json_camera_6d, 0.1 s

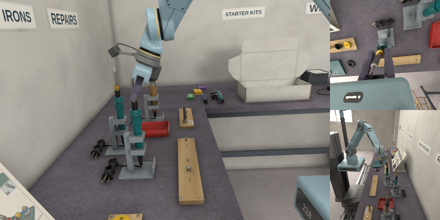R -83 -45 686, -37 88 29, -1 -32 95, 24. Base. Camera 404, -7 -95 -31
{"arm": {"position": [-0.083, -0.045, 0.686], "rotation": [-0.930, -0.345, -0.123, -0.007, -0.318, 0.948], "gripper": 0.024}, "base": [0.000, 0.000, 0.000]}

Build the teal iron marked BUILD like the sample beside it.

{"arm": {"position": [-0.088, -0.044, 0.687], "rotation": [-0.841, -0.228, -0.491, -0.436, -0.252, 0.864], "gripper": 0.024}, "base": [0.000, 0.000, 0.000]}
